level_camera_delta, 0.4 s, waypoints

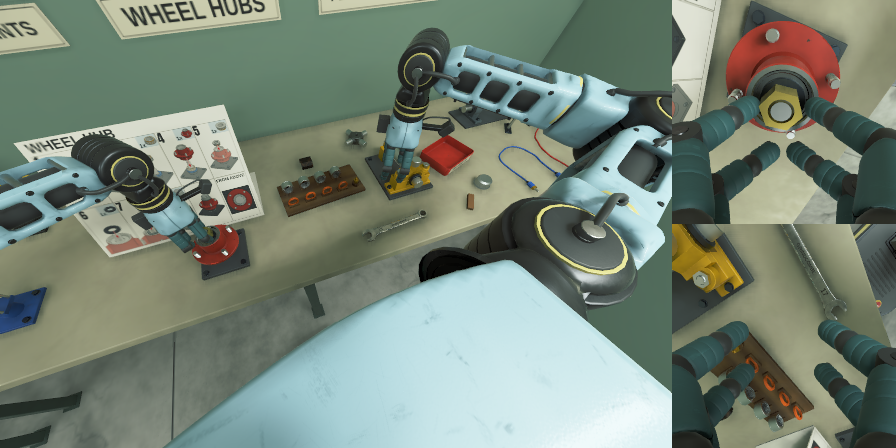R 136 383 399, 0 100 0, -18 0 -98, 48, tips 18 -33 131, 19 32 131, -19 32 131, -19 -32 131. L -317 448 244, 0 100 0, 65 0 -76, 30, tips 19 22 130, 19 -25 132, -19 -11 127, -19 10 127. Base. Head -35 58. Camera 570, 0 85 53, 100 0 0

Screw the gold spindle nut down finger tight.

R500500500500500500501t500500500i500501500m500500500r500500500 L518500494500372500501t500501501i500500499m500490503r500511503 B500500500 E500500
